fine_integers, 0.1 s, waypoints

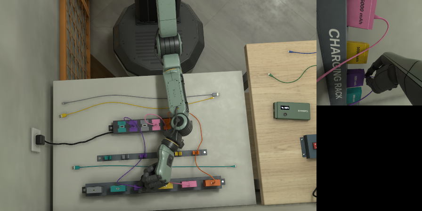R 890 -114 962, 40 -86 -33, 85 22 48, 0, tips 20 59 143, 28 75 153, 8 54 75, -13 44 71. Base. Camera 866 -53 2269, -20 1 -98, 5 100 0
89045,-11448,96236,14229,12966,-4048,0,2031,5905,14283,2762,7533,15288,832,5414,7539,-1321,4437,7134,0,0,0

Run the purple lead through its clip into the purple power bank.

89045,-11448,96636,14341,12947,-4132,33,2312,6451,14040,2705,6820,15159,834,5338,7607,-1268,4365,7196,18,0,6
